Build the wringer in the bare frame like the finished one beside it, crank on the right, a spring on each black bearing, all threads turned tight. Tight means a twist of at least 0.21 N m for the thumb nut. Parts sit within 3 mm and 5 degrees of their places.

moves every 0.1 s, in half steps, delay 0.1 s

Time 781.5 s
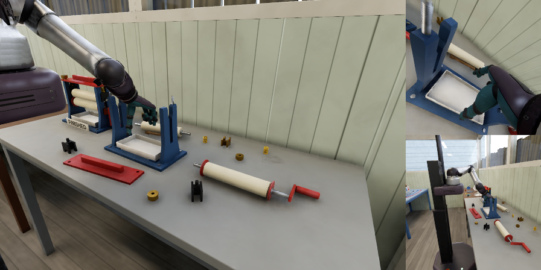C523 R444574436497600501550500586096t515488623i524606624m507607625r490540566l479539560e364478435

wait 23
R501476498t500506501i500497501m500496500
R501448498t500518501i500488501m500487500e492456488
R501414498t500517501m500487500e485424477
R500390497t500514500i500489499m500487500e482402465
R501374496t500508500i500489499m500487500e481384454
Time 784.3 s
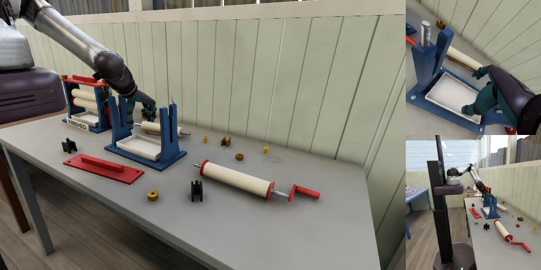C523 R444568436497600501550500586077t515503624i524595626m507596625r490540566l479539560e363473434

R501368496t500509500i500488500m500488500e478376441
R501366496t500507500i500498500m500499500e477376430
R501366496t501515499i499497500m500498500r500500498l500500498e475384420
R501378496t500502500i500497500m500498500r500500499l500500499e476402421
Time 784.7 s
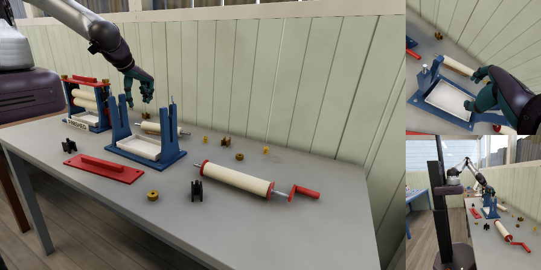C523 R444550436497600502550500586055t515513624i524583625m507582625r490540566l479539560e360454426

R502394494t501509499i500491500m500491499r500500498l500500498e477424430
R501420496t500498500i500499500m500499500r500500501l500500501
R501444496t500495500i500499500m500498500
R501464498t499493501m500500501
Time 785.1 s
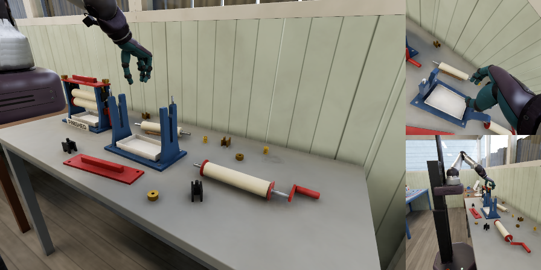C523 R444529436497600502550500586041t516522623i524578625m507578625r490540565l478539558e356440414

R501476498
R501484498
hold
hold
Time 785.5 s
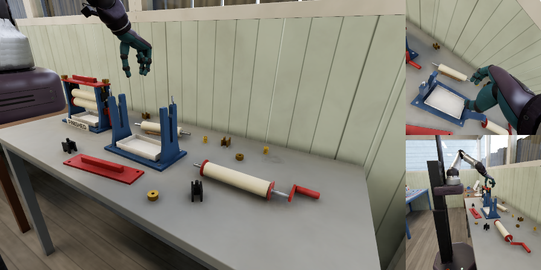C523 R444524436497600501550500586048t515515624i524578625m507578625r490540566l478539560e355437411

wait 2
R501498498
R503500503501500498500
R507504513501498498500
R511512527501496496500
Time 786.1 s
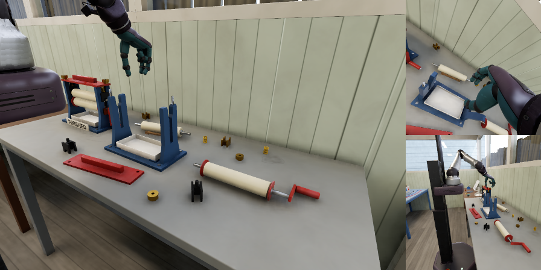C523 R444524436498600502550500586048t515515624i524578625m507578626r490540566l478539560e355437411

R517520542501494496500e518508522
R519530556502492494500e526510529
R523538570502490494500e534512535
R520550583504490495500e540516540
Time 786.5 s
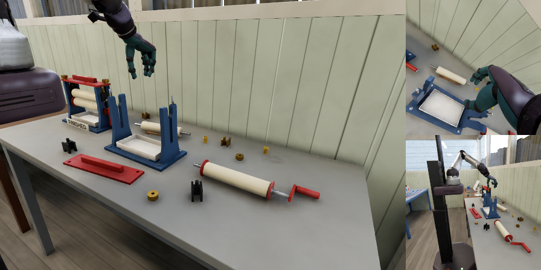C523 R447527444500600502547498588048t515515624i524578625m507578626r490540566l478539560e357438414

R518562595504490495500e547520543
R511574604507490498500e555522547
R505584612510492500500e561524549
R496594616513496506500e571526549
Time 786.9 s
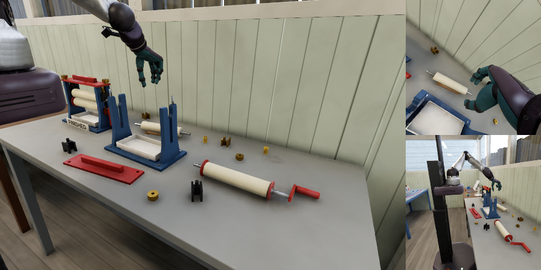C523 R450536457502600503543496590048t515515624i524578625m507578626r490540566l478539560e365441421

R487602618515500510500e576528549
R476606619516502515500e585530548
R464604618519506521500e588530543
R458598615521512525500e592532539
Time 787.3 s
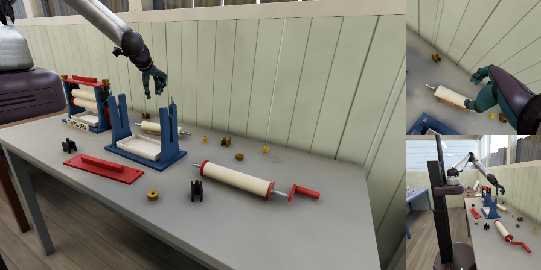C523 R448554479496599511542491590048t515515624i524578625m507578626r490540566l478539560e377446429

R453590612521516528500e594532533
R452576607520520532500e597532527
R450562603519524534500e596530521
R452546597518526535500e593528516
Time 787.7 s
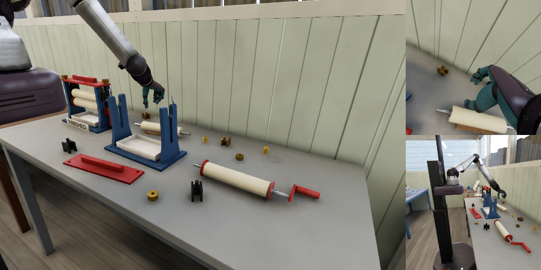C523 R440568498483596523551489585048t515515624i524578625m507578626r490540566l478539560e392451434

R456530593518526535500e586526511
R462516585516526534500e580526506
R471504577515526533500e574526504
R477496566513524531500e565520499
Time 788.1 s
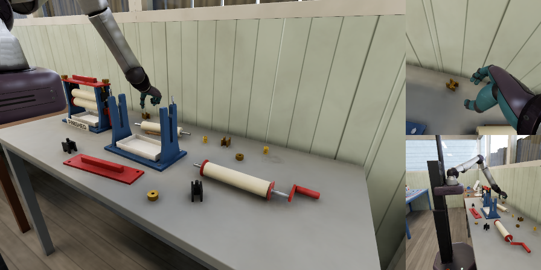C523 R432574514469589535565492576048t515515624i524578625m507578626r490540566l478539560e406455436

R483490556511520527500e555518498
R489488545510516523500e545516498
R494488533507512516500e535512498
R496490520504508511500e524508499
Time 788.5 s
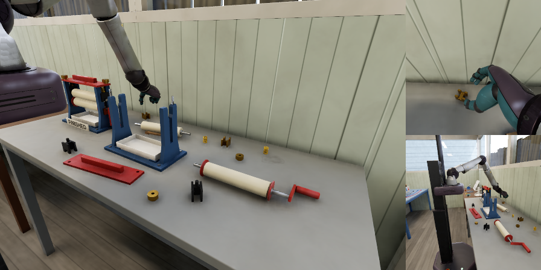C523 R429572523461581544573498568048t515515624i524578625m507578626r490540566l478539560e415458436

R498494509e513506500
Re506502499
R501498498502500501500
hold
